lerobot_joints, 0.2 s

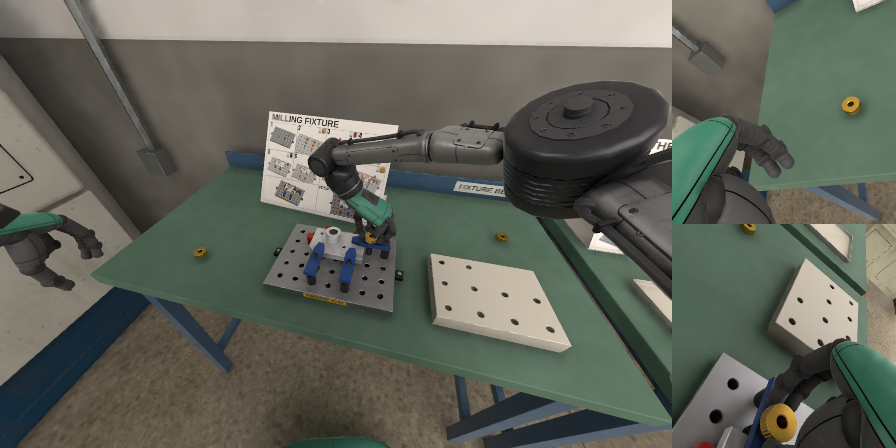R joints 109 6 -121 65 102 -105 159, 526 -103 89, 0 -1 -100, -30 -95 1, 27, tips 12 24 124, 25 65 125, 6 68 125, -10 43 56, -22 42 51. L joints 135 115 -114 132 68 -77 30, 377 421 170, 0 0 -100, -98 -18 0, 50, tips 15 -15 125, 23 -79 126, 6 -79 125, -10 -40 66, -21 -39 60. Torso joints 269. Base. Head -2 35. Camera 130 -2 471, 75 -2 -66, -3 -100 0
{"right_j1.pos": 108.9, "right_j2.pos": 5.8, "right_j3.pos": -120.7, "right_j4.pos": 65.2, "right_j5.pos": 102.3, "right_j6.pos": -105.4, "right_j7.pos": 159.1, "right_grip.pos": 28, "right_thumb_x.pos": 11.6, "right_thumb_y.pos": 24.3, "right_thumb_z.pos": 123.9, "right_index_x.pos": 24.5, "right_index_y.pos": 65.2, "right_index_z.pos": 125.0, "right_middle_x.pos": 6.3, "right_middle_y.pos": 67.8, "right_middle_z.pos": 125.5, "right_ring_x.pos": -10.2, "right_ring_y.pos": 43.4, "right_ring_z.pos": 55.7, "right_little_x.pos": -21.9, "right_little_y.pos": 41.8, "right_little_z.pos": 50.7, "left_j1.pos": 134.9, "left_j2.pos": 114.7, "left_j3.pos": -114.0, "left_j4.pos": 132.2, "left_j5.pos": 68.5, "left_j6.pos": -76.8, "left_j7.pos": 29.6, "left_grip.pos": 52, "left_thumb_x.pos": 15.2, "left_thumb_y.pos": -14.5, "left_thumb_z.pos": 124.6, "left_index_x.pos": 23.3, "left_index_y.pos": -79.2, "left_index_z.pos": 125.5, "left_middle_x.pos": 6.4, "left_middle_y.pos": -79.1, "left_middle_z.pos": 125.4, "left_ring_x.pos": -10.0, "left_ring_y.pos": -40.1, "left_ring_z.pos": 65.8, "left_little_x.pos": -21.4, "left_little_y.pos": -38.9, "left_little_z.pos": 60.0, "t1.pos": 268.9, "forward.pos": 0.0, "left.pos": 0.0, "turn_left.pos": 0.0, "pan.pos": -1.6, "tilt.pos": 35.4}

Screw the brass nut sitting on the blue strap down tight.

{"right_j1.pos": 112.2, "right_j2.pos": 10.1, "right_j3.pos": -121.0, "right_j4.pos": 77.8, "right_j5.pos": 93.9, "right_j6.pos": -99.2, "right_j7.pos": 147.9, "right_grip.pos": 31, "right_thumb_x.pos": 11.6, "right_thumb_y.pos": 22.3, "right_thumb_z.pos": 123.9, "right_index_x.pos": 24.5, "right_index_y.pos": 67.2, "right_index_z.pos": 125.0, "right_middle_x.pos": 7.1, "right_middle_y.pos": 69.1, "right_middle_z.pos": 125.4, "right_ring_x.pos": -10.3, "right_ring_y.pos": 43.7, "right_ring_z.pos": 55.6, "right_little_x.pos": -21.5, "right_little_y.pos": 41.8, "right_little_z.pos": 50.7, "left_j1.pos": 134.9, "left_j2.pos": 114.8, "left_j3.pos": -113.9, "left_j4.pos": 132.4, "left_j5.pos": 68.5, "left_j6.pos": -76.9, "left_j7.pos": 29.6, "left_grip.pos": 52, "left_thumb_x.pos": 15.3, "left_thumb_y.pos": -14.4, "left_thumb_z.pos": 124.5, "left_index_x.pos": 23.3, "left_index_y.pos": -79.4, "left_index_z.pos": 125.6, "left_middle_x.pos": 6.3, "left_middle_y.pos": -79.9, "left_middle_z.pos": 125.8, "left_ring_x.pos": -10.0, "left_ring_y.pos": -40.2, "left_ring_z.pos": 65.9, "left_little_x.pos": -21.2, "left_little_y.pos": -38.9, "left_little_z.pos": 60.0, "t1.pos": 269.0, "forward.pos": 0.0, "left.pos": 0.0, "turn_left.pos": 0.0, "pan.pos": -1.6, "tilt.pos": 35.5}
